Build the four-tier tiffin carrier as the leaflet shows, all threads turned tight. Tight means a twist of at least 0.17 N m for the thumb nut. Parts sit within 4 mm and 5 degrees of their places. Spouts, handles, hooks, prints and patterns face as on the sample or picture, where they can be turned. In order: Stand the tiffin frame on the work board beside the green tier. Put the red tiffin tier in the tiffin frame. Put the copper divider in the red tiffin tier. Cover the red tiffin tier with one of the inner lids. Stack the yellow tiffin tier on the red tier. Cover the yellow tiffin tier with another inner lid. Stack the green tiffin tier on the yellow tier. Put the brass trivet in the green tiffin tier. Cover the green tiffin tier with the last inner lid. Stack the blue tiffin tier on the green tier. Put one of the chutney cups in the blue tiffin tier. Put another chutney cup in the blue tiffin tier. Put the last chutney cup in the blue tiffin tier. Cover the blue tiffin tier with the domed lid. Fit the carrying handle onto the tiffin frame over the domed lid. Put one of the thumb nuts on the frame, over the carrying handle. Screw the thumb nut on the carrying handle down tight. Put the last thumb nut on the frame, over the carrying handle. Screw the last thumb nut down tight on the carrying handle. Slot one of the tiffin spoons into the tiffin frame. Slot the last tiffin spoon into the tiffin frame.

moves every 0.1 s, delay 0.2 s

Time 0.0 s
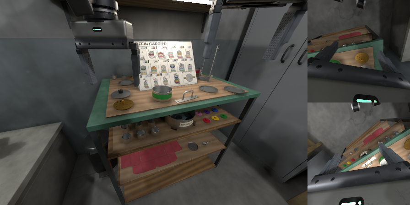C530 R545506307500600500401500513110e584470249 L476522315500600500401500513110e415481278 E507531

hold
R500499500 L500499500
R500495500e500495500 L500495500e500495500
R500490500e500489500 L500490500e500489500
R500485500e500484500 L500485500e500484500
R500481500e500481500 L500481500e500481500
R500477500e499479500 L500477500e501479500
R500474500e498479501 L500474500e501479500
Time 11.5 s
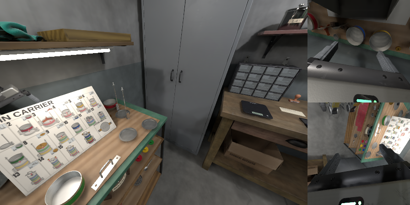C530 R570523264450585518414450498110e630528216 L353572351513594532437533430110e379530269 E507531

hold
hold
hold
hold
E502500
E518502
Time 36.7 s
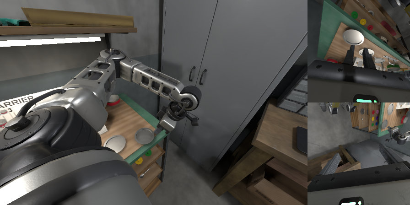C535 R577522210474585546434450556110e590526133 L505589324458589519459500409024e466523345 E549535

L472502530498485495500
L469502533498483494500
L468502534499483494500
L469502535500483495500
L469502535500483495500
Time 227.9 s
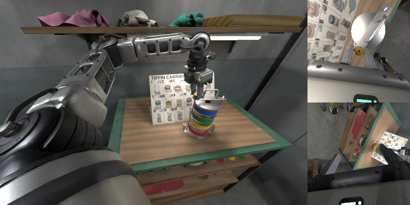C535 R577522209475585546434450556110e591526133 L550559347522597507531500405031e466514343 E549535

L500500499497500509500
L500500499498500506500
L499500500499500504500
hold
hold
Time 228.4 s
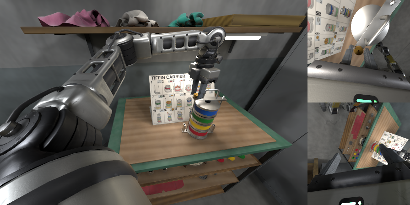C535 R577522209475585546434450556110e591526133 L550559347501600500531500405031e477512342 E549535

L500500500500519500489
L500500500500538500500
L500500501500544500500
L500500500500545500500
L500500500500545500500e499500500
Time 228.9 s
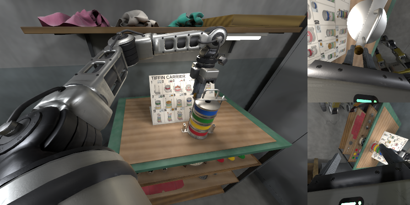C535 R577522209475585546434450556110e591526133 L550559347500600500503500400024e478513342 E549535

L500500500500545500500
L500500500500545500500
L500500500500542500500
L500500500500528500500
L500500500500509500510
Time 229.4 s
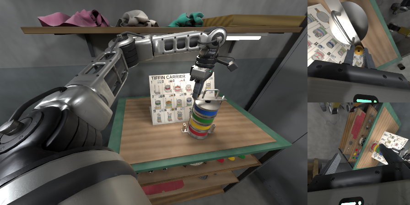C535 R577522209475585546434450556110e591526133 L550559347500600500426500433024e478514342 E549535

L500500500500481500505
L500499500500457500500
L501499500500447500500
L500500500500446500500e499495499
L500501500500446499500
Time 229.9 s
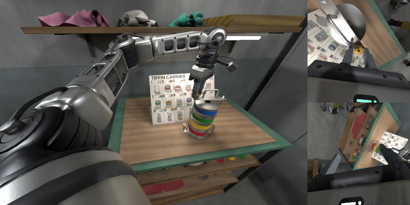C535 R577522209475585546434450556110e591526133 L550559347500600500431500427029e478514343 E549535

L500500500500445500500
L500500500500445500500e500494498
L500500500500446500500
L500500499500446500500
L500500500500449500500
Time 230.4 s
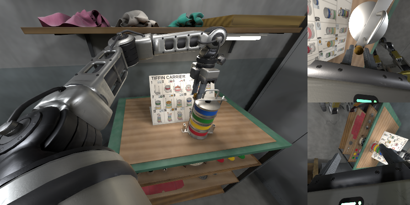C535 R577522209474585546434450556110e591526133 L550559347500600500529500404029e478512342 E549535

L500500500500467500500
L500500500500489500491
L500500500500518500500
L500500500500543500500
L500500500500553500500e500500500
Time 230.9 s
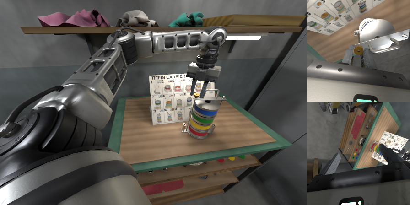C535 R577522209475585546434450556110e591526133 L550559347500600500584500446023e478510342 E549535

L500500500500555500500
L500500500500555500500
L500500500500554500500
L500500500500554500500
L500500500500554500500
